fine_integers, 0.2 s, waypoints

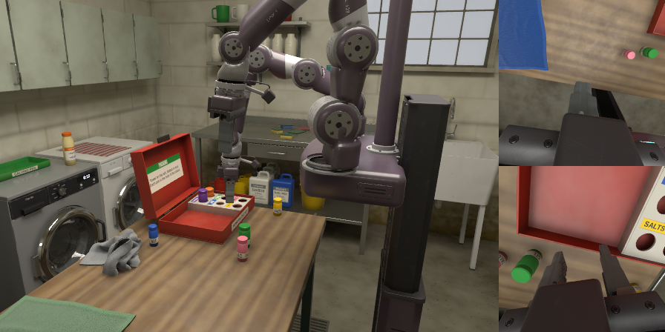R 440 -115 133, 4 1 -100, 42 -91 1, 47. L 297 263 418, 10 1 -100, 0 -100 -1, 0. Base. Camera -22 1025 623, 31 -91 -29, -95 -32 1
44004,-11453,13298,30622,6830,669,4727,29689,26336,41753,-31293,-37,-1547,0,0,0,0

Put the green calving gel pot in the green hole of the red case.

40415,-7471,12922,30087,8955,382,4727,29691,26323,41759,-31298,-35,-1546,43,-12,4,1
